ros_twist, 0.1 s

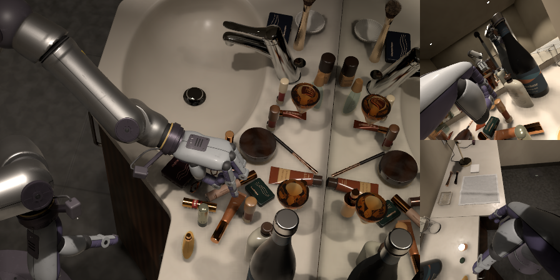R 386 -285 246, 63 1 -78, -53 -72 -44, 106, tips 16 -12 136, 28 115 137, 6 116 138, -18 116 134. L 662 -92 127, 48 -30 -82, -77 29 -56, 0, tips 23 -48 89, 22 -51 137, 5 -37 99, -11 -30 88. Camera 474 -742 1353, 11 53 -84, 99 -14 4

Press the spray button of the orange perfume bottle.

right_twist: {linear: {x: 0.000, y: 0.000, z: 0.000}, angular: {x: 0.00, y: 0.00, z: 0.00}}
right_gripper: {position: 0.106}
right_thumb: {thumb_x: 0.000, thumb_y: 0.000, thumb_z: 0.000}
right_index: {index_x: 0.000, index_y: 0.000, index_z: 0.000}
right_middle: {middle_x: 0.000, middle_y: 0.000, middle_z: 0.000}
right_ring: {ring_x: 0.000, ring_y: 0.000, ring_z: 0.000}
left_twist: {linear: {x: -0.190, y: -0.110, z: -0.038}, angular: {x: 0.26, y: 0.06, z: -0.14}}
left_gripper: {position: 0.000}
left_thumb: {thumb_x: 0.000, thumb_y: 0.000, thumb_z: 0.000}
left_index: {index_x: 0.000, index_y: 0.000, index_z: 0.000}
left_middle: {middle_x: 0.000, middle_y: 0.000, middle_z: 0.000}
left_ring: {ring_x: 0.000, ring_y: 0.000, ring_z: 0.000}
